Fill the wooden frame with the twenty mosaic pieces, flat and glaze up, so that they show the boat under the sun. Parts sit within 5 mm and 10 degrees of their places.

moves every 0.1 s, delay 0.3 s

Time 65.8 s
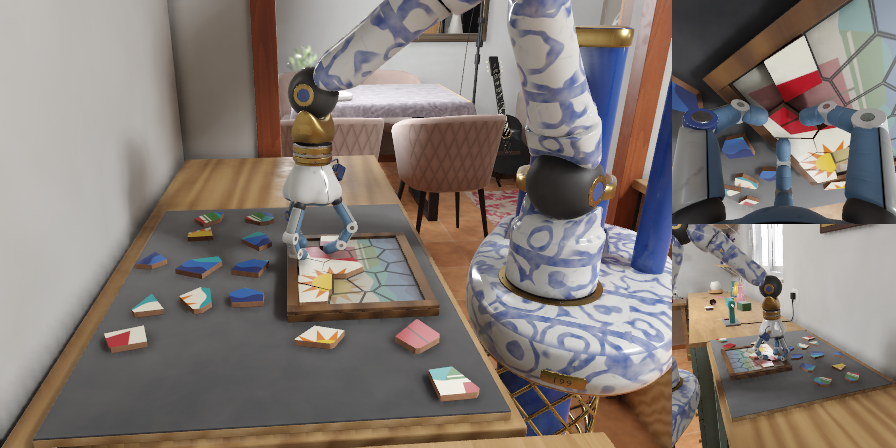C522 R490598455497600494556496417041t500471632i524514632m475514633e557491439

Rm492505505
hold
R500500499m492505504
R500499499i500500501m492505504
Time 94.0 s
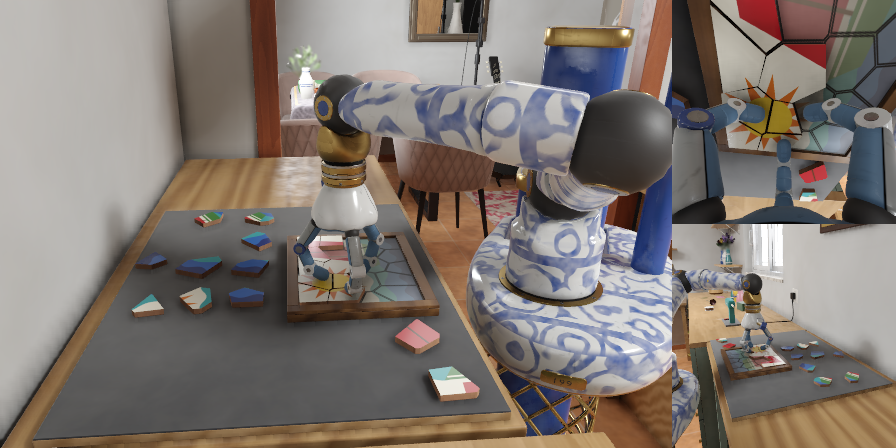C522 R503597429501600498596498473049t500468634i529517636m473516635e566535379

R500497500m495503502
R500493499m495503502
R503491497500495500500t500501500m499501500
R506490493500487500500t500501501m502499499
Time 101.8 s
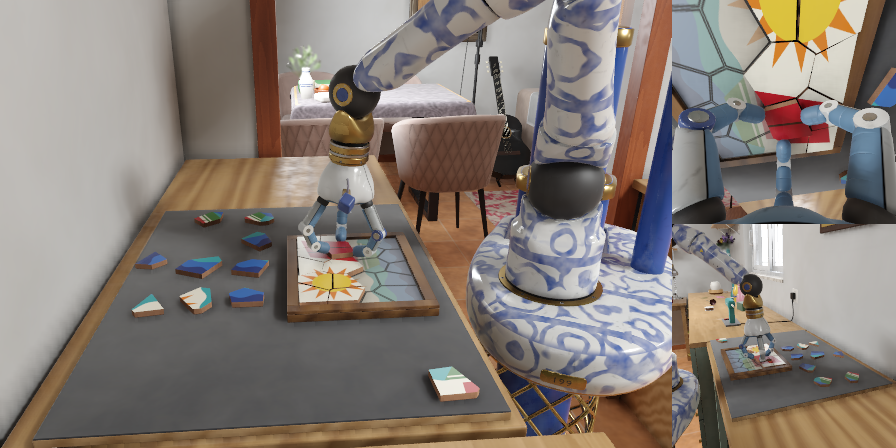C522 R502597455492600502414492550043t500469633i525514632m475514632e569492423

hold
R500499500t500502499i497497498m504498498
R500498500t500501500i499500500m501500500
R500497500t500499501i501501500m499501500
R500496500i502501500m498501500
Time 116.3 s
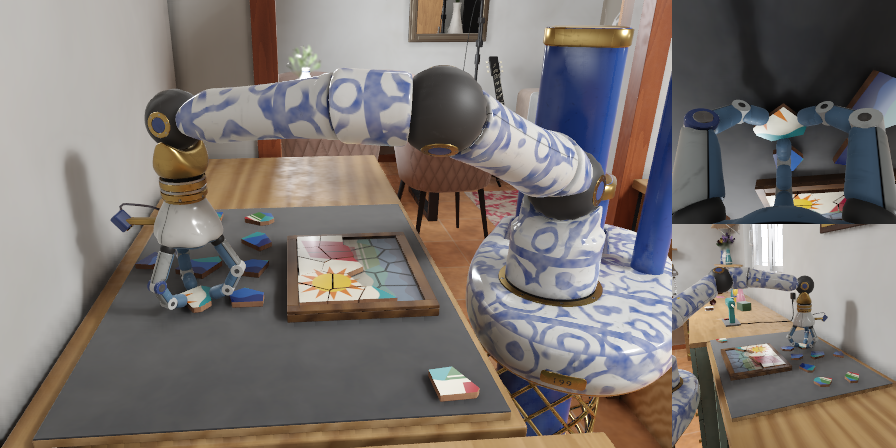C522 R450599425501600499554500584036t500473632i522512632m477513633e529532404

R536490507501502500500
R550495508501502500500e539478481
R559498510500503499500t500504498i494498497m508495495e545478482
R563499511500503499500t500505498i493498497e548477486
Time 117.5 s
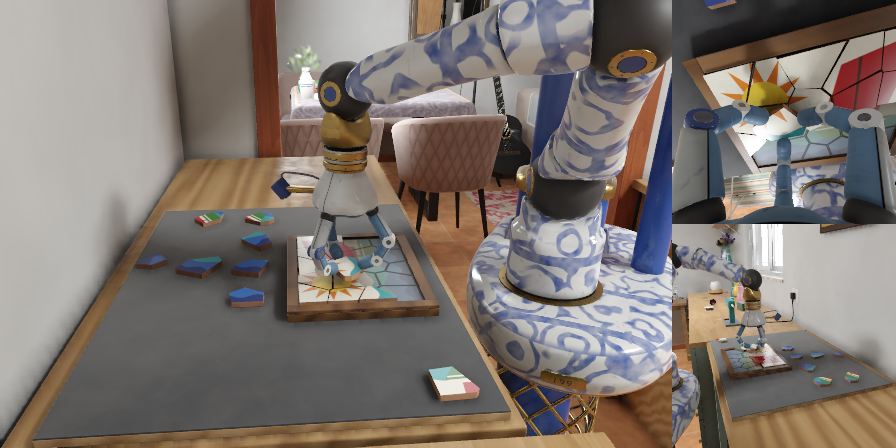C522 R506594434500600499561501579036t500473633i521512632m477513633e574510395

hold
R500500500500500499500
hold
hold
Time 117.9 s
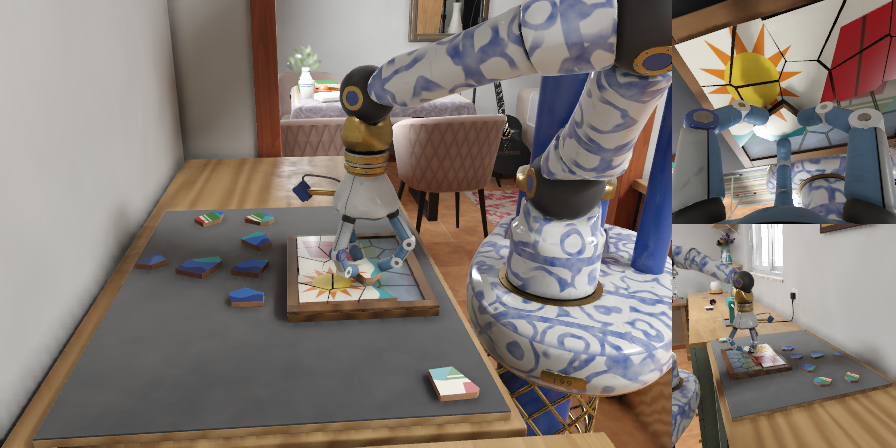C522 R510595435500600499562500578036t500473633i521512632m477513633e577510394

hold
R499500500500499499500
R499501500499497498500
R500502500498497498500
R500503500499498499500m509494495
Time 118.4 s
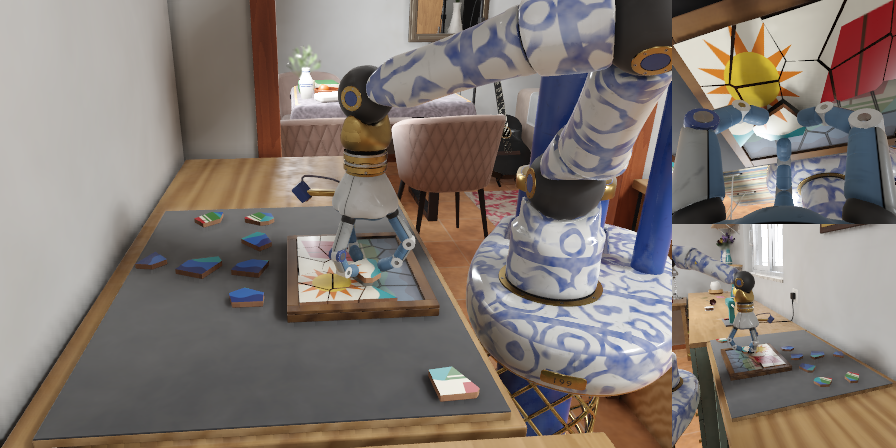C522 R510595435501600499562500579036t500473633i521512632m477513633e576510394

R500504500
R500505500
hold
hold
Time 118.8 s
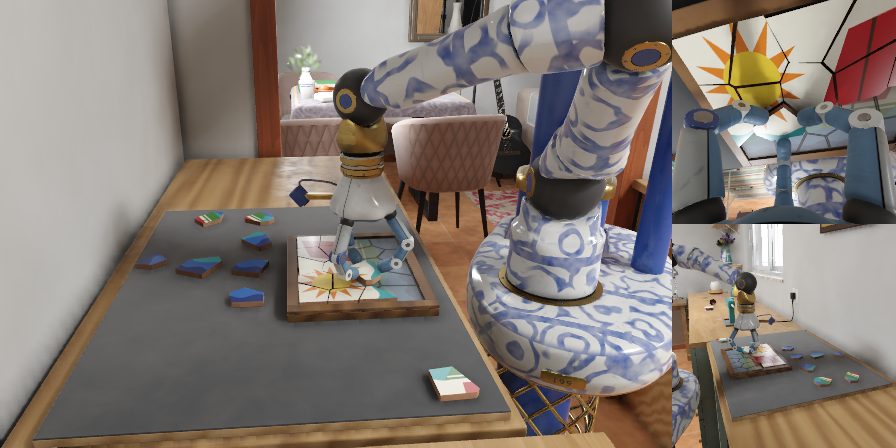C522 R510597435503600498559500581036t500473633i521512632m477513633e574509395

R500500500
hold
Rt500504498i495499498m507495495
Rt500502499i498500499m503498498
Rt500499500i501500500m499500500
Rt500498500i501501500m499501500
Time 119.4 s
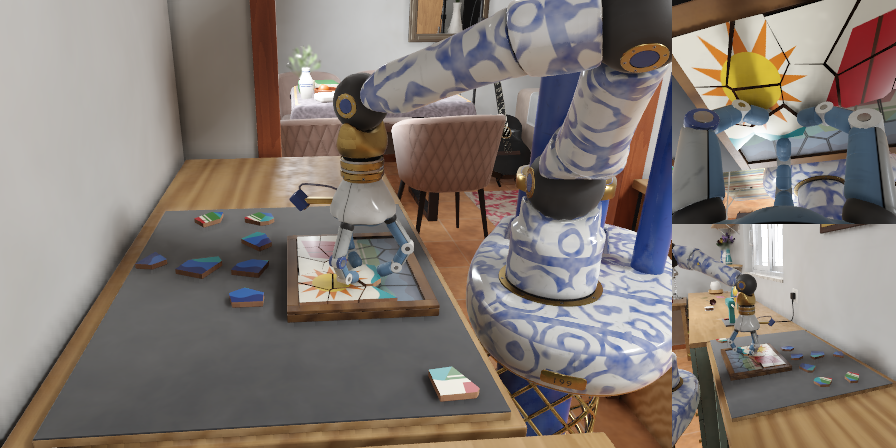C522 R510598435503600498559500581036t500473633i521512632m476513633e574509395

Rt500497500i502501500m498501500
Rt500496500i505503500m496502500
Rt500495501i506503501m496503501
Rt500497501
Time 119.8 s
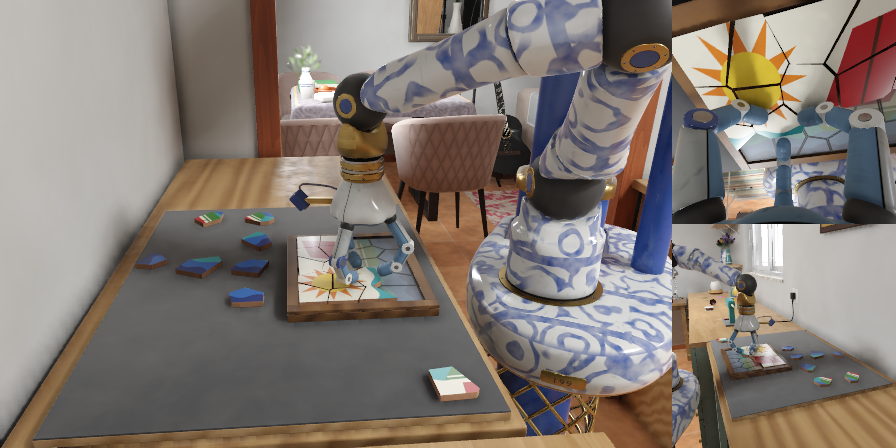C522 R510598435503600498559500581038t500472633i522513632m476514633e574509395

hold
R500499500i502501501
R500498500
R500495500
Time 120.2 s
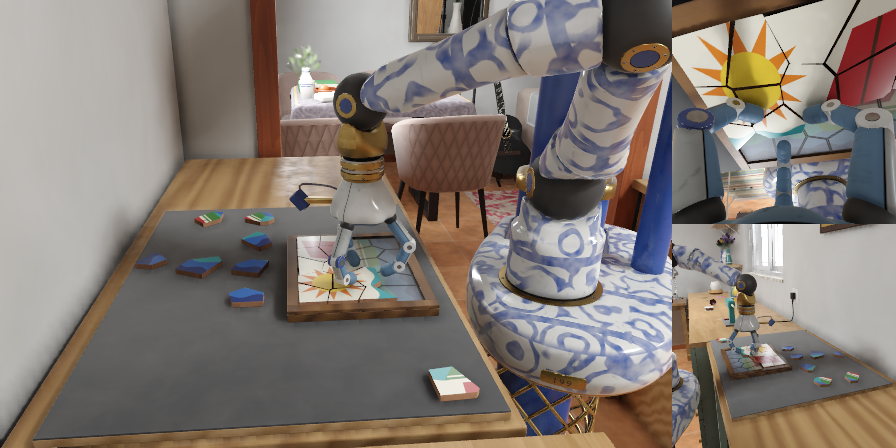C522 R510597435503600498559500581048t500468633i527516633m472516634e574509395

R499492501
R494490508500499500500
R488491517500497500500
R479494531500495500500
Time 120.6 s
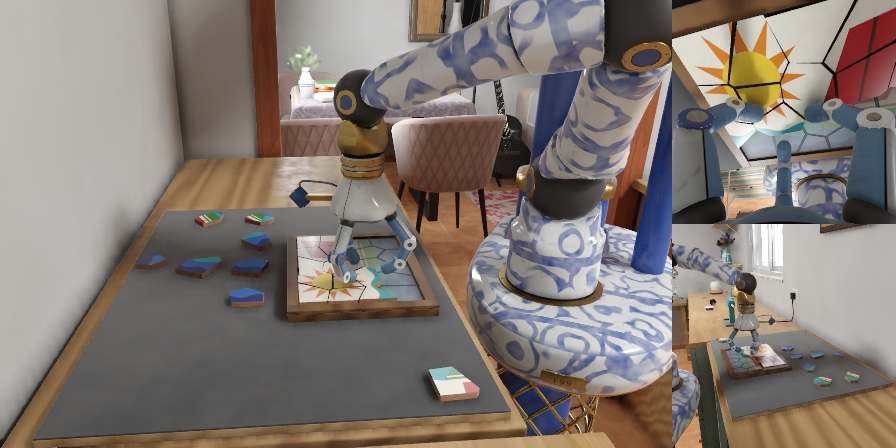C522 R510596435503600498559500581049t500467634i528516633m472517634e574509395

R471498542500494500500e457495521
R466499550500494500500e450498526
R464500552500493501500e451501530
R463500553500492502500e452504533
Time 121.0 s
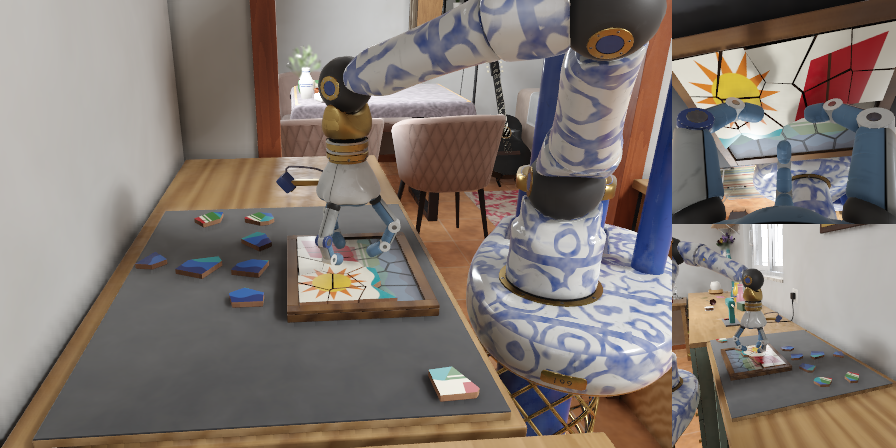C522 R501593447503600498554500584049t500467634i528516634m472517634e562506402

R463500553501492502500
R463500554501493502500
R463501554500493502500
R464503553500493502500
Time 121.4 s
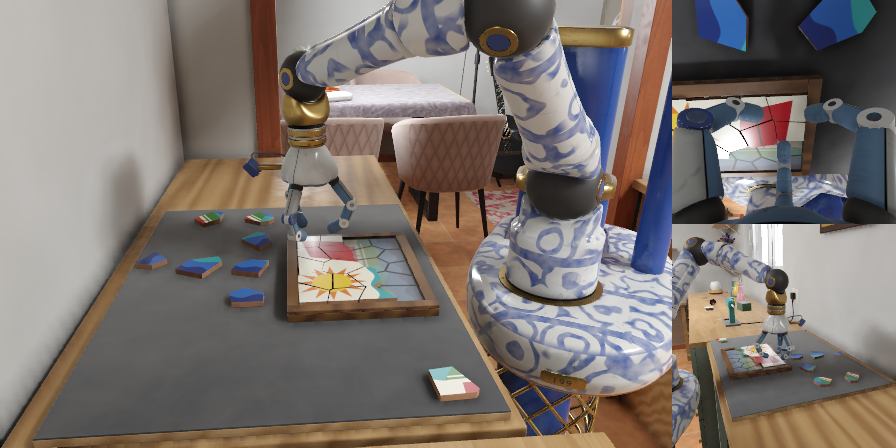C522 R488593467503600498546501589049t500467634i528516634m472517634e546507413

R465506551501493502500
R470509543501494502500e470522534
R477511533500495502500e478520527
R485510521500496502500
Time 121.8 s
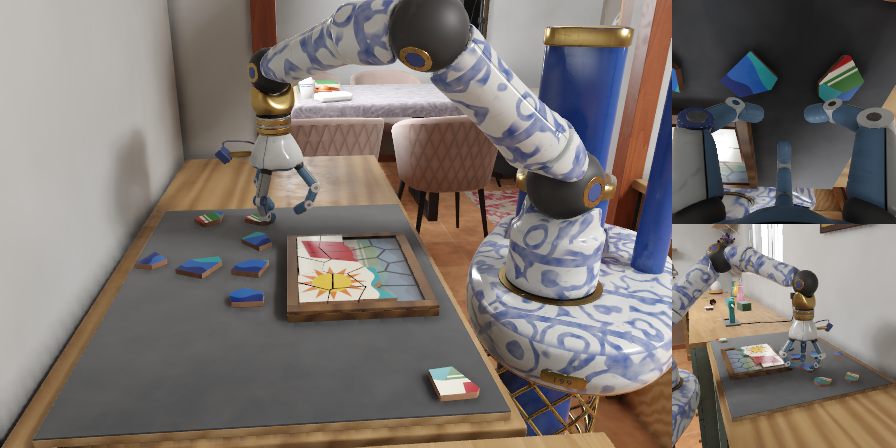C522 R471594492502600499535501594049t500467634i528516634m472517634e524515434

R492508511
R496504503
hold
R500500500
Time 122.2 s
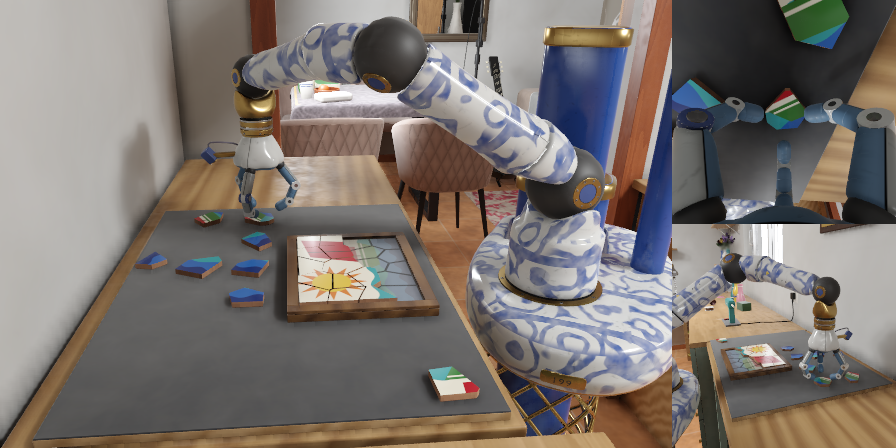C522 R464598503500600499530501595049t500467634i528516634m472517634e517522443

hold
hold
hold
R500502499
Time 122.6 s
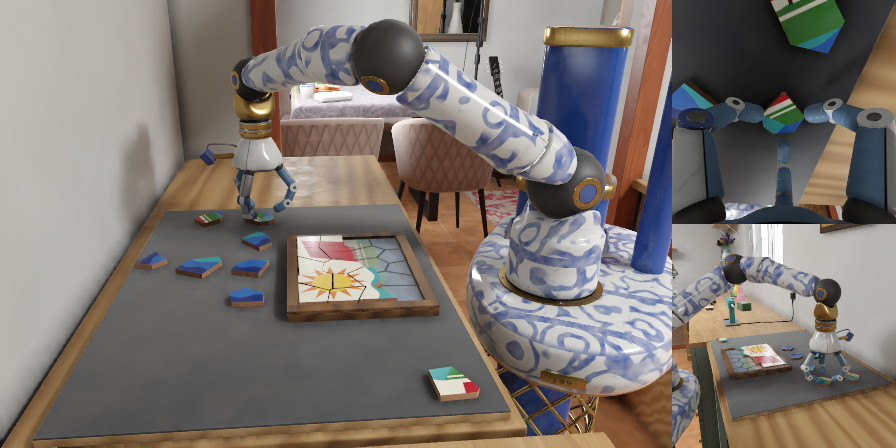C522 R464598503500600499530501595049t500467634i528516634m472517634e517522443

R500504499
R501505500
R501506500
R500505500
R500504500
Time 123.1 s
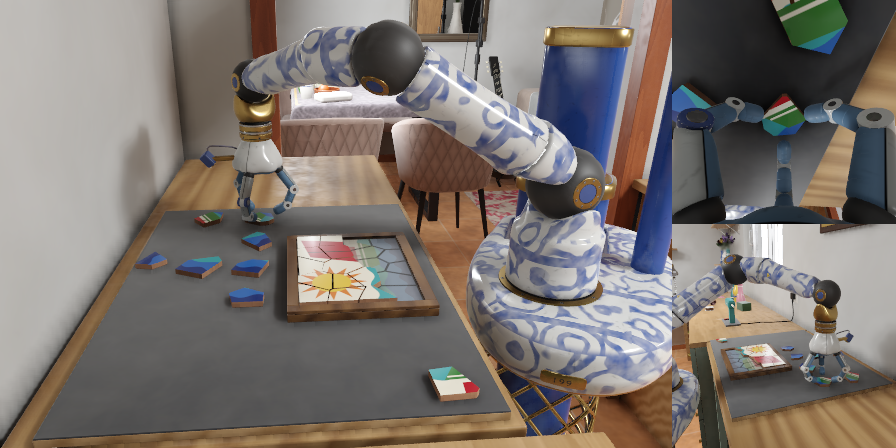C522 R464599502500600499530501595049t500467634i528516634m472517634e517522443

hold
hold
Ri500500499m500500499
Rt500505499i496498499m504497499
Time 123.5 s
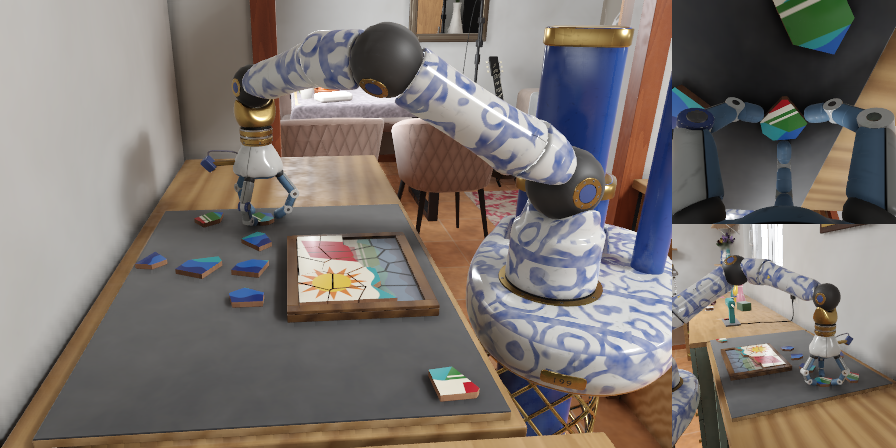C522 R464601502500600499530501595049t500467634i528516634m472517634e517523443

hold
Rt500504499i496498500
Ri496497500m505497500
R500500500t500496501i496497500m501500500
Rt500504499i498499499m502499499
Rt500507498i496498497m505498497
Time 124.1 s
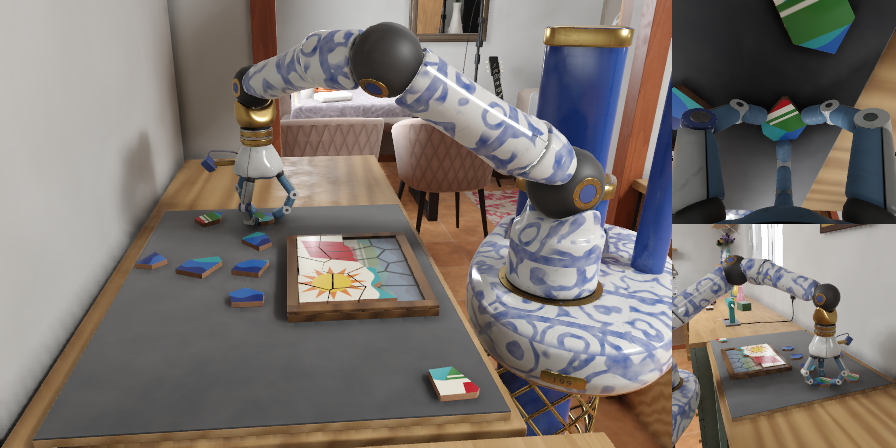C522 R464601503500600499530501595041t500470633i524513633m475514633e517523443

Ri496498497
Rm505497497
Ri495497498m505496497
R500497500i494497497m506496497
R500492500
R502487499
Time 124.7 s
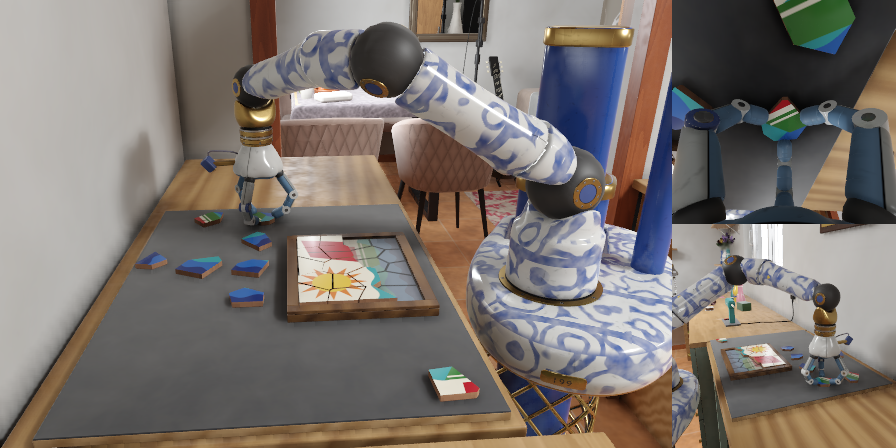C522 R464601502500600499530501595039t500473633i524514632m476515633e517523443

R504483496500501500500t500506497
R511484487500504500500
R521489476500508500500m507495496
R531494466500511500500i494496497e525482464
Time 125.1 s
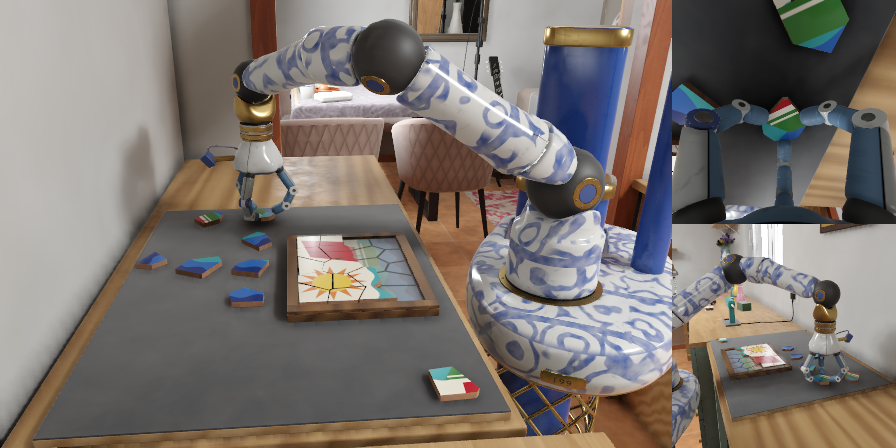C522 R464597502500600499530501595039t500473633i524514632m476515633e518520442

R539497458500513499500t500507497i493496497m508495496
R543499454500515499500m508494496
R544499452500516499500
R544499453500515499500i493496496e544489459
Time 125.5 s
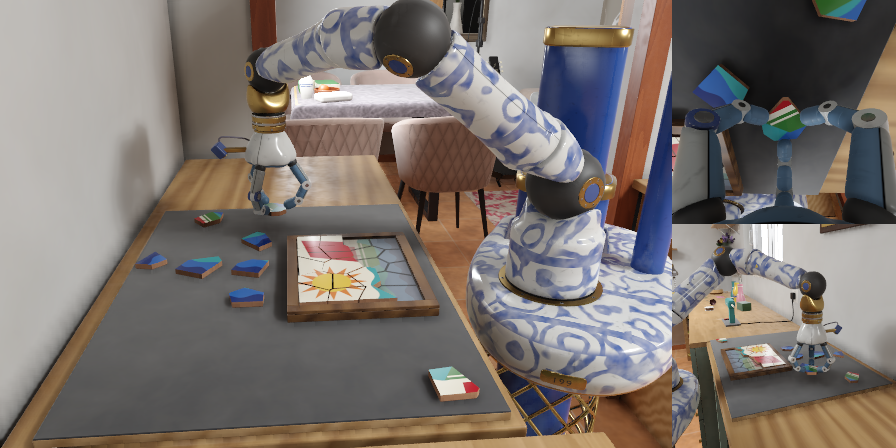C522 R474593491499600499542501591039t500473633i524514632m476515633e529512429

R544499452500515498500
R543500453500515498500
R542502454500515499500
R538503459500513499500e545510465
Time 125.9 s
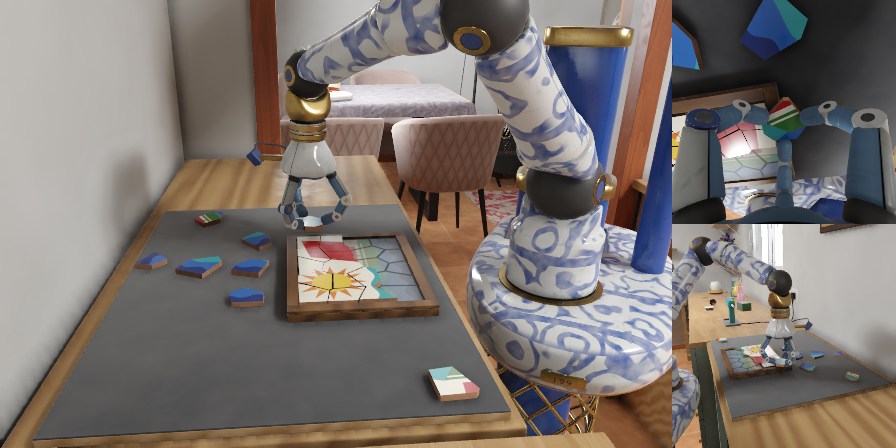C522 R490593473498600499559501581039t500473633i523514633m476515633e544507415

R531503467500511499500
R520503478500508499500
R511503488
R504502495
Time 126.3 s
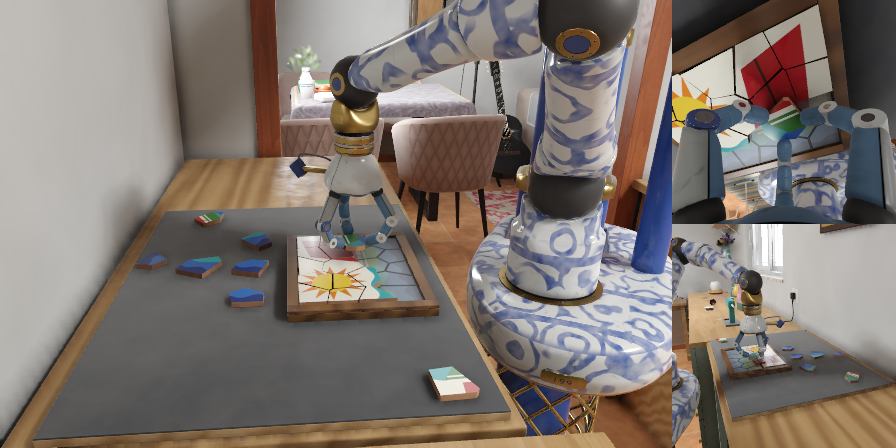C522 R508594454499600500574501567039t500473633i523514632m475515633e564508400

R502501498500501499500
hold
Rm508495495
hold
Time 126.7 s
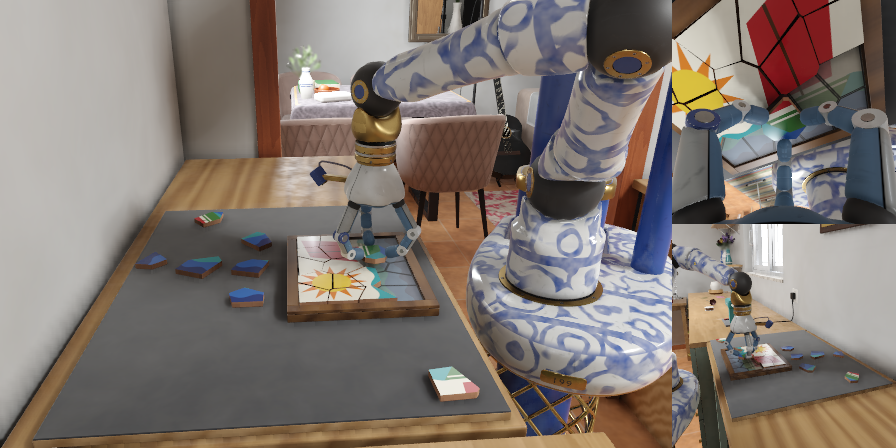C522 R514595448500600500579500562039t500473633i523514632m475515633e572511394

hold
hold
R499500500500500499500
R498501499
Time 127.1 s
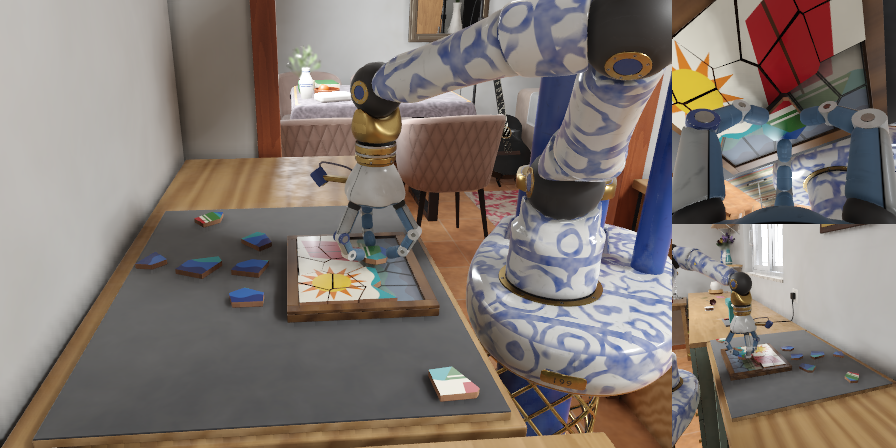C522 R514595448500600500579500561039t500473633i523514632m475515633e572511394

R499503499
R500503500
R500504500
R500504500
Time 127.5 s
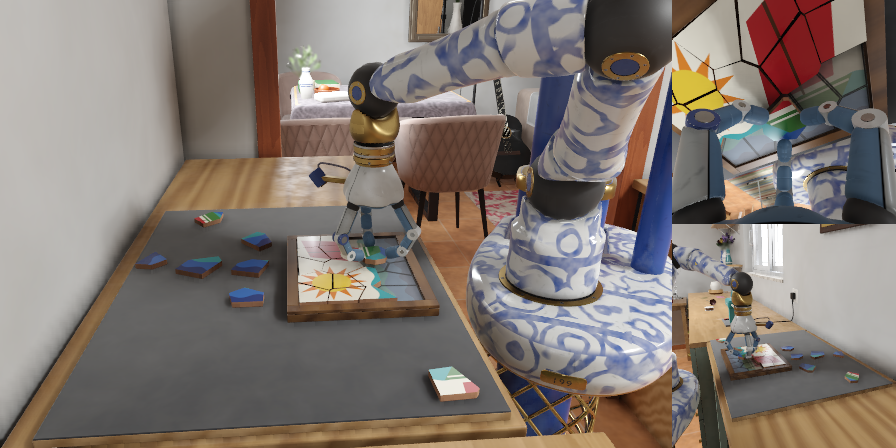C522 R514596447501600500579499561039t500473633i523514632m475515633e571511394

hold
Rt500507496i493496497m509496496
R499500500
hold
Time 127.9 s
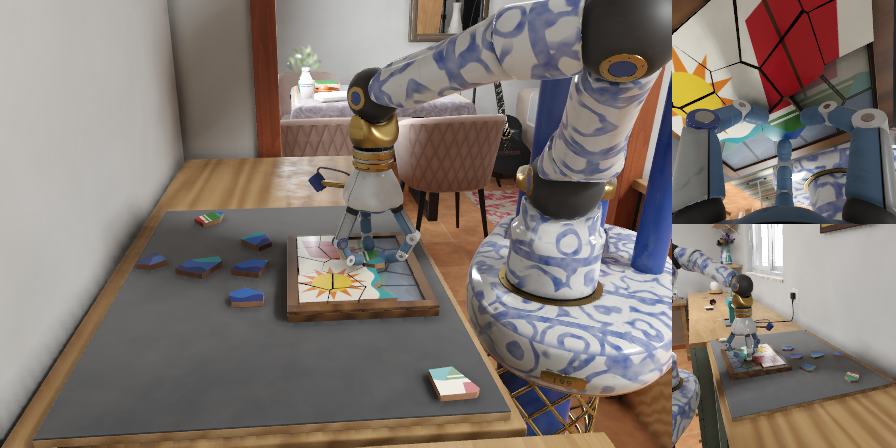C522 R514597447501600500579499561039t500473633i523514632m475515633e570511394

R500500500t500505497i495497497m506497497
Rt500501500i498499499m502499499
Rt500499501i500500499m499500500
Rt500498501i501501500m498500500
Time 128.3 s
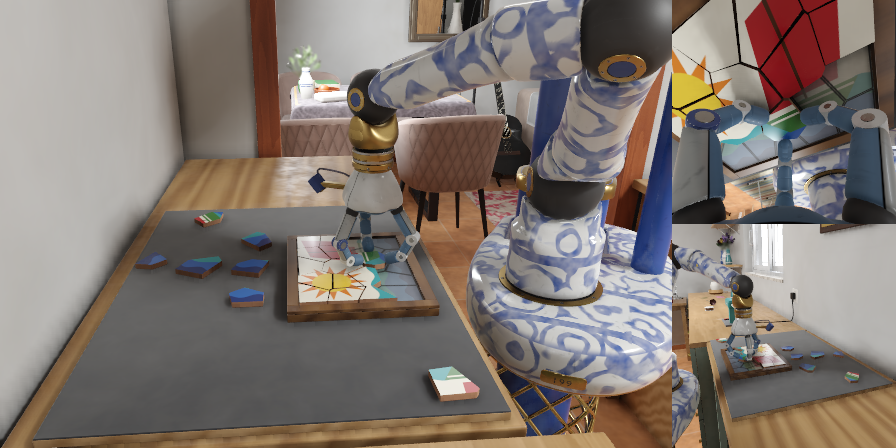C522 R513598447501600500579499561039t500474633i524515633m476516633e570511394

Rt500497500i502501500m497501500
Rt500496500i503502500
Rt500494501i504502501m496502502
Rm498501501
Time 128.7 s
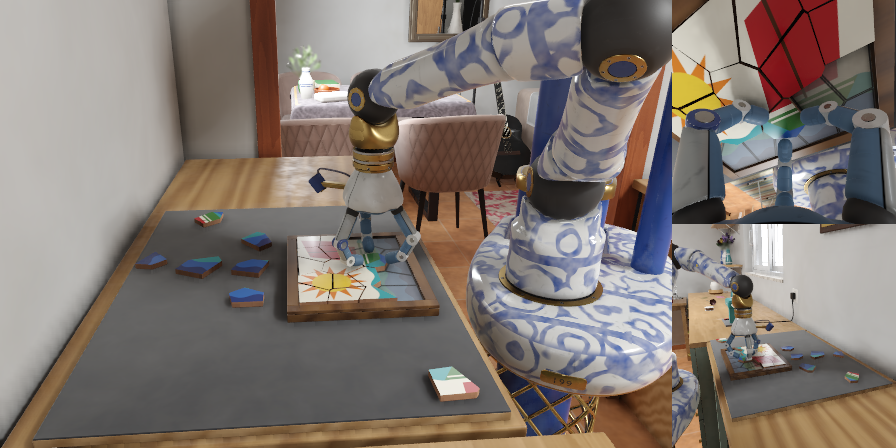C522 R514598447501600500579499561041t500472633i524515633m474516633e570511394

hold
hold
Rt500498501i501500501
R500499500
R500497500t500498501
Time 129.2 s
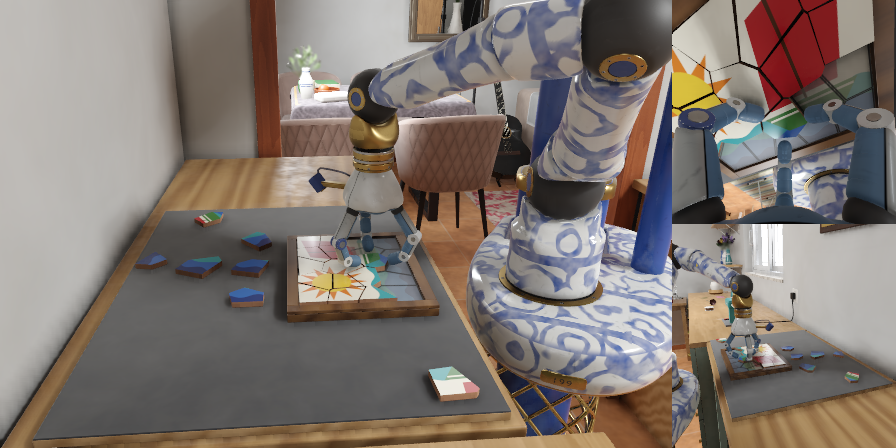C522 R514597447501600500579499561050t500468633i528517634m472517634e570511394

R499494500t500498501m499499500
R497492502t500500501
R490490508500498500500t500501500
R479490515500496500500
R463494525499494499500
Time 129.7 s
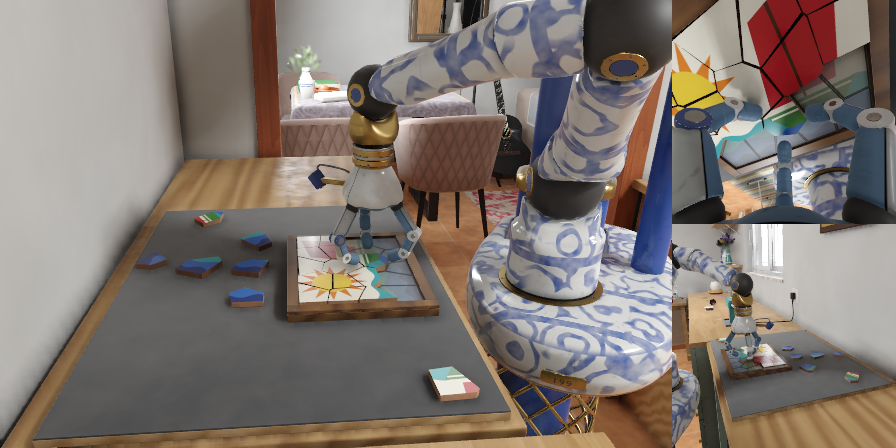C522 R513595448501600500579499561052t500465635i529517634m471517634e571511394

R450498535500491500500
R443500541500490501500e441503534
R442500541500489501500e441511535
R439501542500489501500e443516539
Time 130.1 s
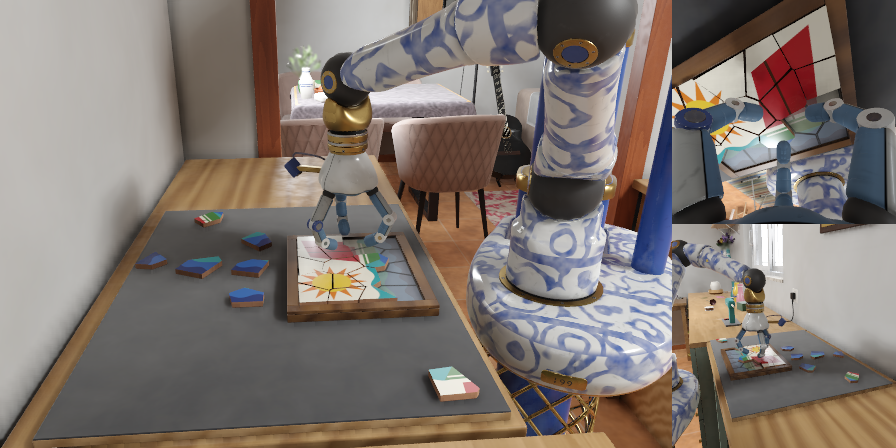C522 R499593458502600500573499568051t500467635i529517634m471516634e555508404

R439501543500489502500e448520542
R440500543499489502500e452524545
R441501542499489502500e456528549
R441504542500489502500e460532554
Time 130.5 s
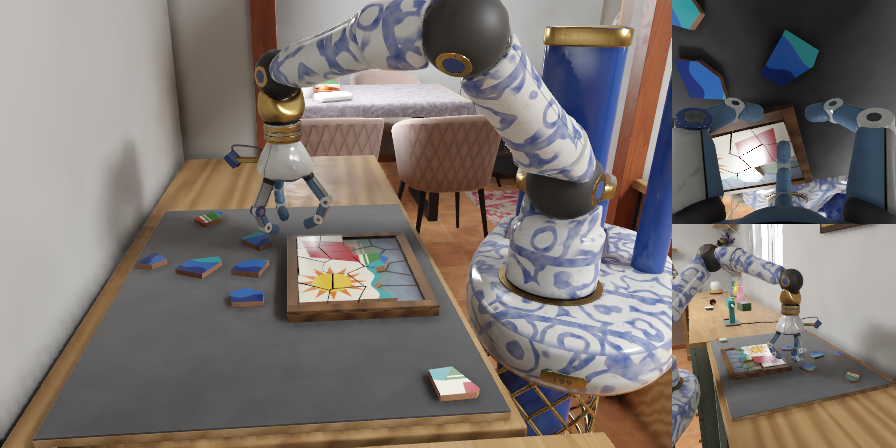C522 R474592476502600500562499579051t500467635i529517634m471516634e530515420

R444507539500490503500e466535557
R453510532499492503500
R464512525499493502500
R478510515
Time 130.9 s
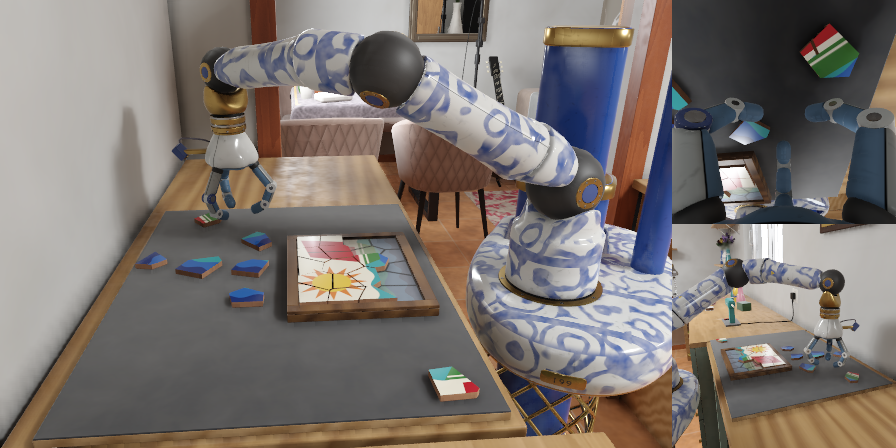C522 R449593493502600500549499587051t500467635i529517634m471516634e513529444

R489507507500498502500
R496504501
hold
hold
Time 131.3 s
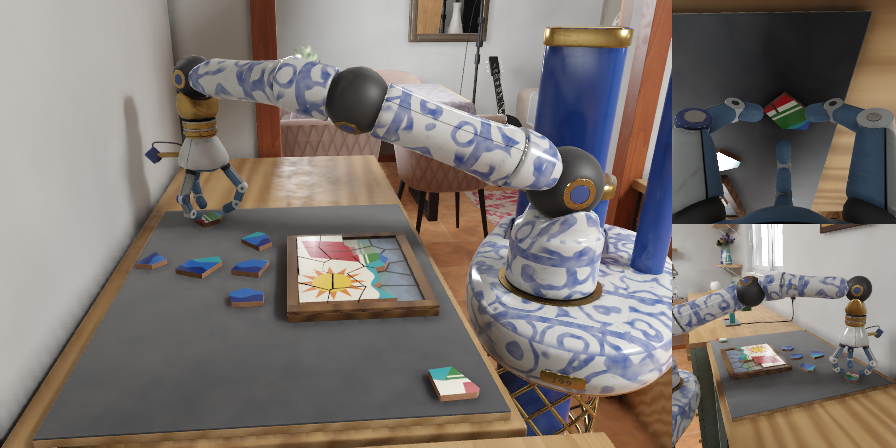C522 R439597501501600499543500590051t500467635i529517634m471516634e508539458

hold
hold
hold
R500501500
R500503500
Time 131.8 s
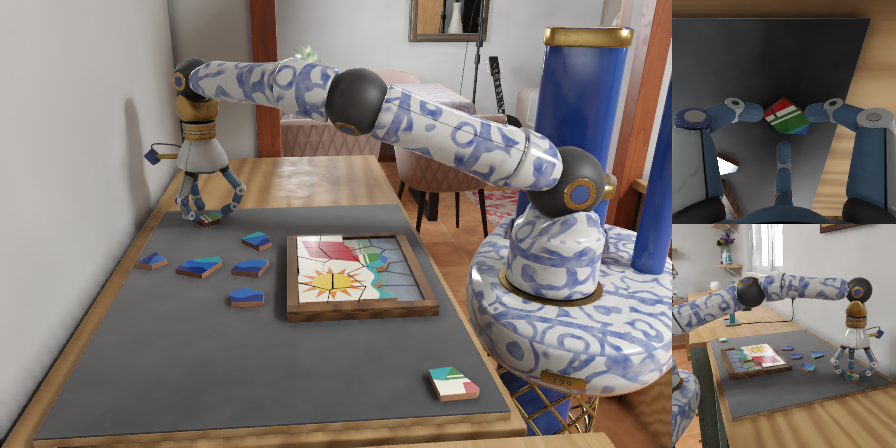C522 R439598501500600499543501591051t500467635i529517634m471516634e508539458

R501504500500501500500
R501504500
R500503500
R500504500
R500504500
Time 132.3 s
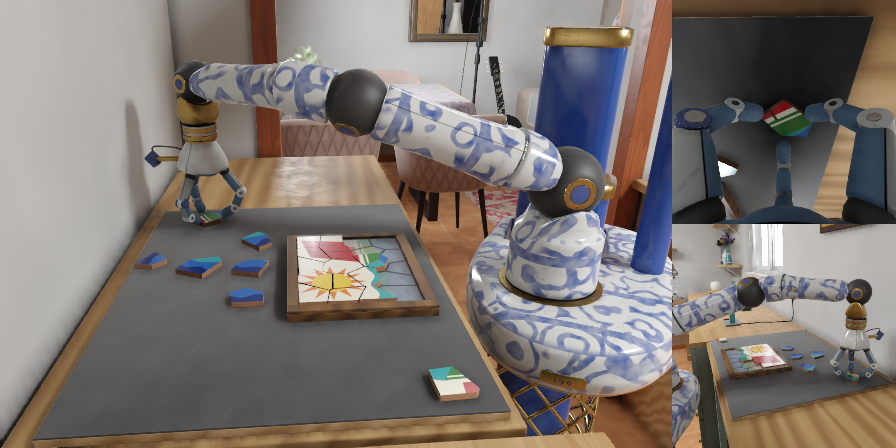C522 R439599501500600499543501590051t500467635i529517634m471516634e507539457

R500503500
hold
hold
Rt500500499i500499499m501500499
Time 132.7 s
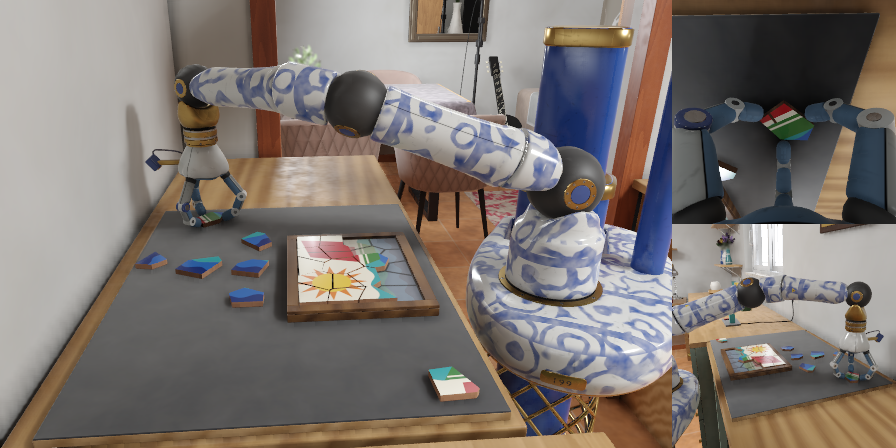C522 R439601501500600499543501590051t500467635i529517634m471516634e507540457

Rt500505498i496497498m505498499
hold
Ri496498499m504498499
Ri495497500m505497500
Rt500496501m500499499
Rt500497501i499500500m501499500
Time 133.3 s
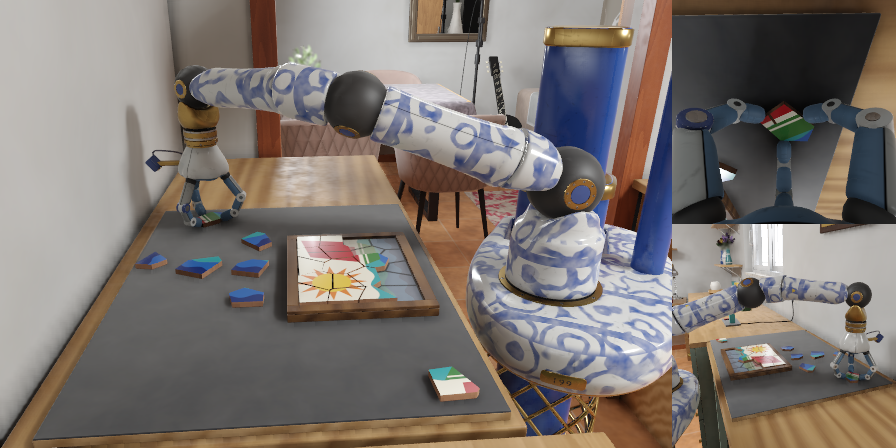C522 R439601501500600499543501590044t500470633i526515633m474515633e507540457

Rt500499500i497499498m504498498
Rt500503499i495498497m506497497
hold
Rt500503498
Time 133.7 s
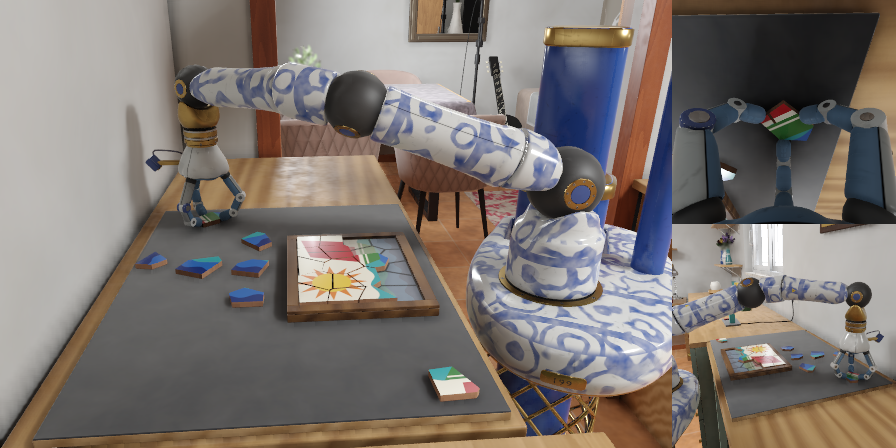C522 R439601501500600499543501590043t500468634i524513633m475514633e507540457

Ri494498497m506497498
Rt500504498i493497497
R500497500i492497496m507496497
R500492500t500505498i492496496m508496497
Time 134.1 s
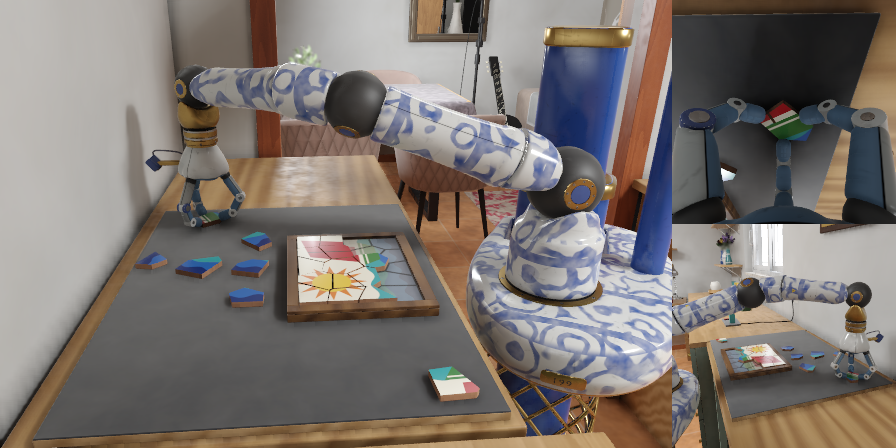C522 R439601501500600499543501590041t500469633i524513633m476513632e507540457

R502487499i492497496m509496496
R505483497500501500500
R516484490500503500500
R531488482500506500500t500503498i493499497m508496496
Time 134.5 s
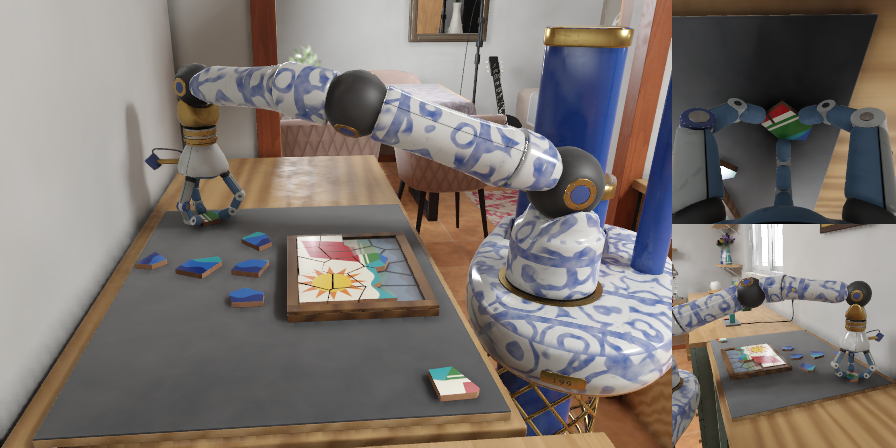C522 R439599501500600499543501590041t500470633i524512632m476513633e508538457

R546494472501509500500i494499498m507496497e523466444
R557497467501511499500i493499497m508496496e531466439
R563498463500512499500t500504499i492498497m508495496e539466444
R564499463500512499500i492498496m509495495e544469451
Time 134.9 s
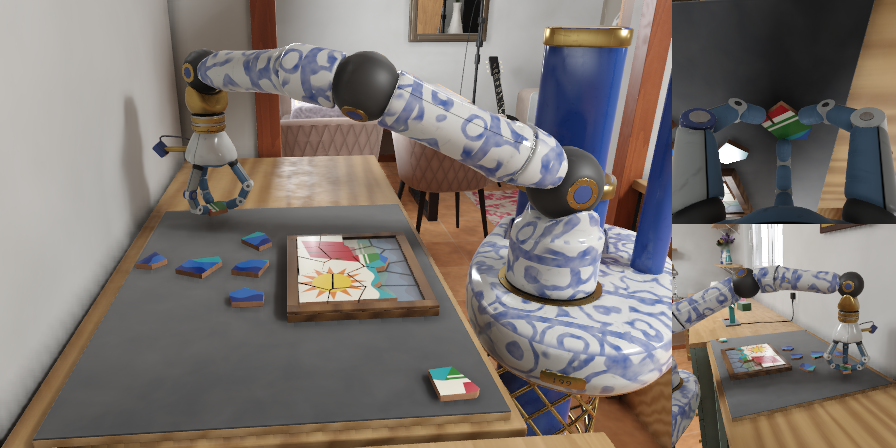C522 R445594497499600499547501588040t500470633i524512632m476514633e511530449

R565499462500512498500e548473455
R565499462501512498500t500504498e551477459
R564500463500512498500e553482463
R562501464500511498500i492499497e553489465
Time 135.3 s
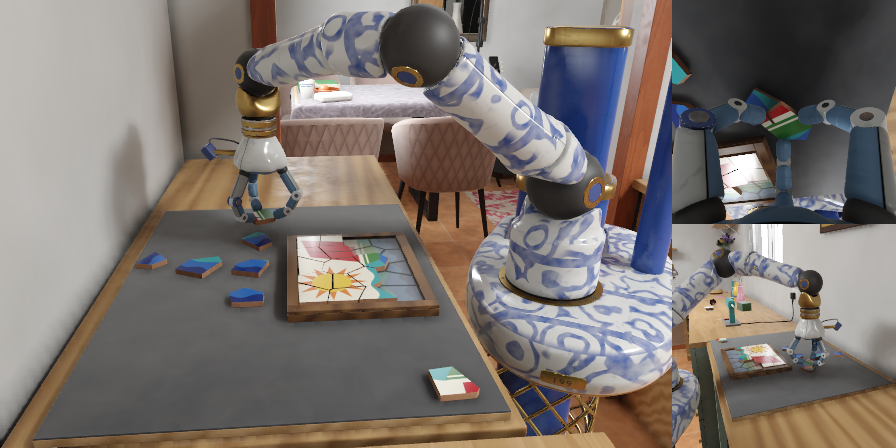C522 R474593480498600499563502577040t500470633i524512632m475513633e533513420

R554502468500510498500
R544504474500508498500
R530504482500506498500
R517503490
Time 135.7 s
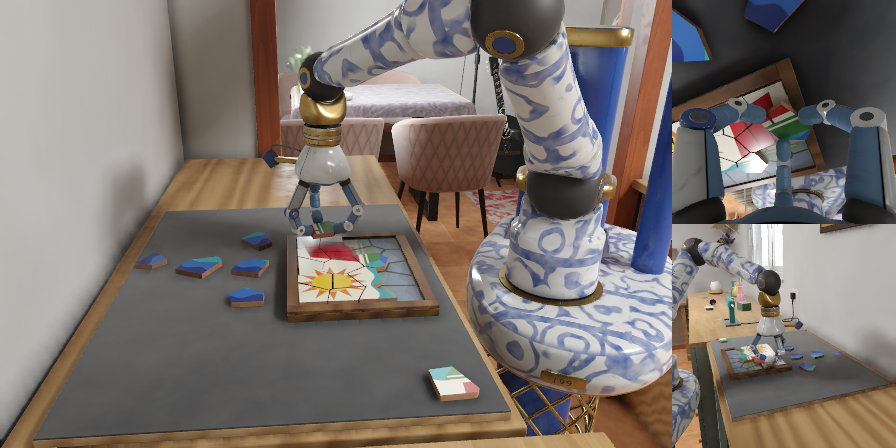C522 R500594464498600500575502566040t500470633i524512632m475514633e556507405

R507502496
R502501499500501499500
hold
hold
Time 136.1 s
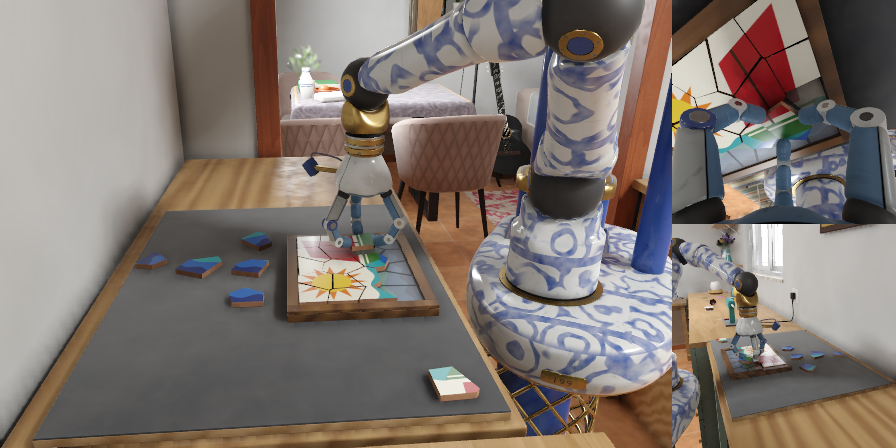C522 R510595458499600500580501561040t500470633i524512632m475514633e564507401

hold
R500500501499500499500
R501500501498502498500
R501501501497504497500i491500496
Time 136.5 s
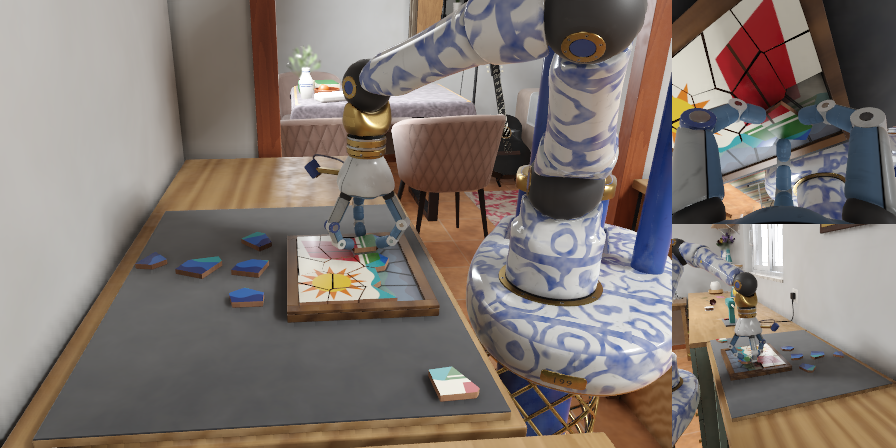C522 R511595458500600500580501560040t500470633i524512632m475514633e564507400

R500502501497503497500
R500503501
R500504501
R500505500
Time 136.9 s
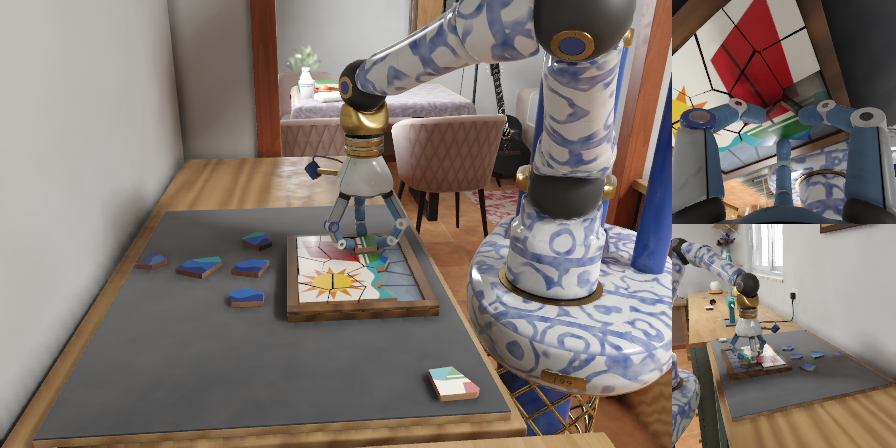C522 R511596458503600496582500557040t500470633i523513632m475514633e561507402

hold
hold
Rt500503499i493499497
Rt500501500i496500499m505497498
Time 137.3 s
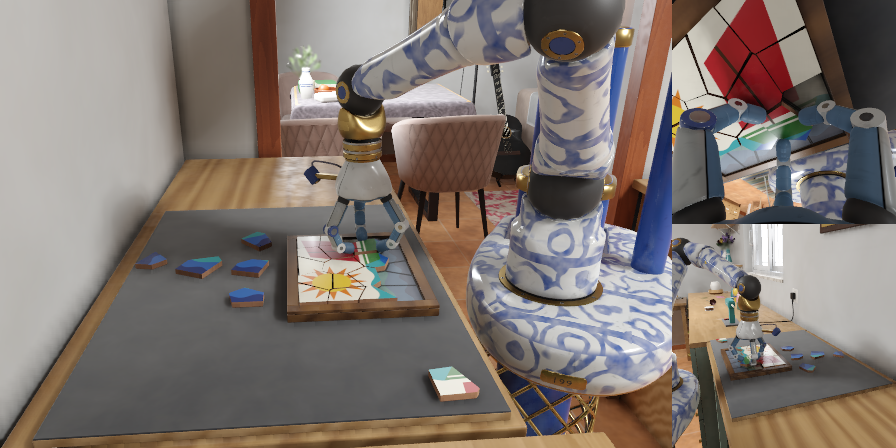C522 R511598458504600496582500557040t500470633i523513632m475514633e559507403

Rt500499500i500501500m500500501
Ri501501500m499501500
Rt500498500i502501500m498501500
Rt500498500i504502500m497502499
Rt500499500
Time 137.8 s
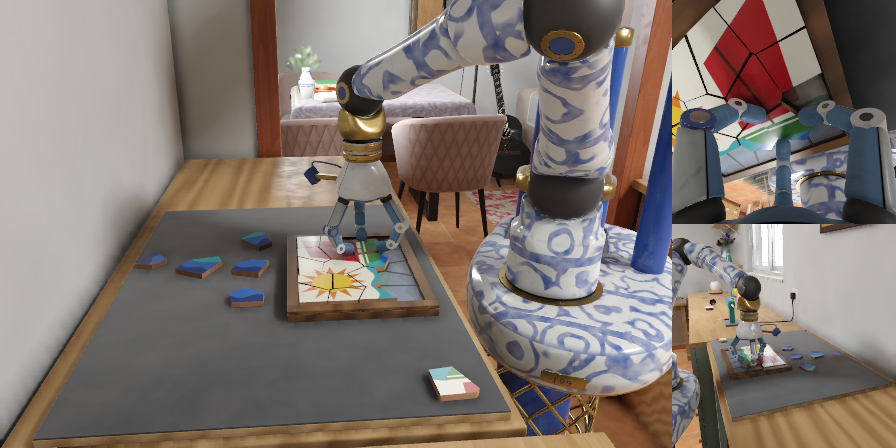C522 R511597458503600496582500557041t500469633i523513632m475514634e560507403

Rm499501500
R500498500m500501500
R500496499
R500494499
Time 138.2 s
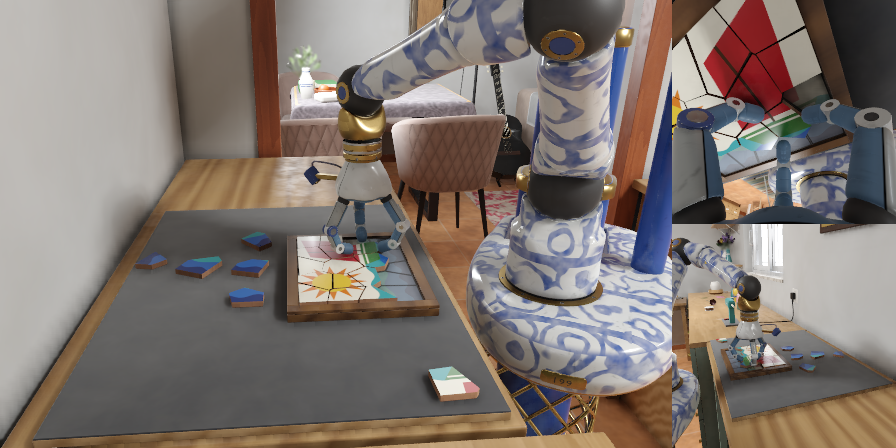C522 R511597458503600496582500557046t500468633i526515632m472515633e560507403

R502492493500497500500
R504491484499493500500
R508493468499486501500
R511497453500478501500t500501500
